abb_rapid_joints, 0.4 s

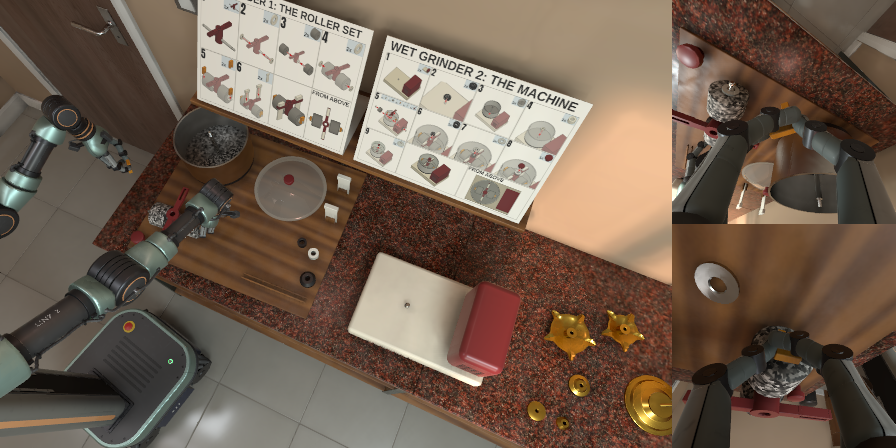R joints 51 -4 24 17 -86 141, 590 -120 64, -20 32 -93, -77 -63 -6, 5, tips 0 -14 145, 12 -6 140, -12 21 146. L joints 30 -4 84 11 -106 -133, 582 159 177, 11 -24 -97, 75 66 -8, 5, tips 0 16 146, 12 7 141, -12 -19 146. Torso joints 780. Base. Camera 412 -742 1300, 31 22 -92, 58 -81 0
T_ROB_R: MoveAbsJ [50.9,-4.0,24.4,16.8,-86.3,140.5], vmax, fine, tool0;
T_ROB_R: g_MoveTo 4.8;
T_ROB_R: Set_thumb [0.0,-14.5,144.5];
T_ROB_R: Set_index [11.5,-6.0,140.3];
T_ROB_R: Set_middle [-11.5,20.9,146.4];
T_ROB_L: MoveAbsJ [29.7,-3.6,83.7,10.9,-106.5,-132.7], vmax, fine, tool0;
T_ROB_L: g_MoveTo 4.9;
T_ROB_L: Set_thumb [0.0,16.0,145.8];
T_ROB_L: Set_index [11.5,7.2,140.7];
T_ROB_L: Set_middle [-11.5,-19.2,145.5];
Set_torso [779.6];
Set_base [0.0,0.0,0.0];

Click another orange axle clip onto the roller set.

T_ROB_R: MoveAbsJ [46.3,-4.8,33.2,14.1,-89.3,142.4], vmax, fine, tool0;
T_ROB_R: g_MoveTo 11.3;
T_ROB_R: Set_thumb [0.0,-18.3,144.5];
T_ROB_R: Set_index [11.5,-1.8,140.6];
T_ROB_R: Set_middle [-11.5,24.1,145.8];
T_ROB_L: MoveAbsJ [29.6,-3.6,84.2,10.9,-106.7,-132.7], vmax, fine, tool0;
T_ROB_L: g_MoveTo 0.0;
T_ROB_L: Set_thumb [0.0,0.1,139.2];
T_ROB_L: Set_index [11.5,8.3,139.3];
T_ROB_L: Set_middle [-11.5,4.7,134.4];
Set_base [0.1,-0.2,0.0];
